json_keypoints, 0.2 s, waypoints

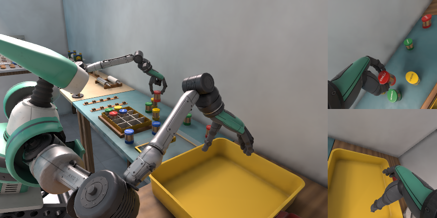R 550 -471 189, 0 0 -100, 87 -50 0, 96, tips 15 -12 123, 21 106 124, 4 106 125, -13 107 122, -28 104 102. L 730 176 137, 1 2 -100, -95 32 -1, 36, tips 15 -20 124, 24 -71 126, 7 -71 125, -10 -40 59, -21 -40 53. Base. Camera 81 -819 541, 53 75 -39, 83 -56 4
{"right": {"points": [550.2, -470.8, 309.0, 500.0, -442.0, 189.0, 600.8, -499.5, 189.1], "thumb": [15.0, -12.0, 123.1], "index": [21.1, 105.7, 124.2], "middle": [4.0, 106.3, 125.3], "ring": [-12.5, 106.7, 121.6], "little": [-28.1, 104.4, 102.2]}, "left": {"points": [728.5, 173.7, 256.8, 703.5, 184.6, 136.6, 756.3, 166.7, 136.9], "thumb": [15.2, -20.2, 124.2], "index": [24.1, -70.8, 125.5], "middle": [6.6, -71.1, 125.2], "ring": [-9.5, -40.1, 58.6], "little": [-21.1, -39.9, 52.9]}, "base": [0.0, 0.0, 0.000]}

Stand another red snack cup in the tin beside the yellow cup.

{"right": {"points": [550.0, -470.9, 309.3, 499.9, -442.2, 189.2, 600.7, -499.7, 189.4]}, "left": {"points": [682.1, 194.7, 257.1, 664.0, 205.6, 137.2, 701.0, 187.2, 137.0], "thumb": [15.9, -29.8, 122.6], "index": [23.6, -65.0, 124.4], "middle": [6.1, -67.0, 124.1], "ring": [-9.6, -40.7, 57.4], "little": [-20.8, -40.0, 51.9]}, "base": [0.0, -0.1, 0.000]}
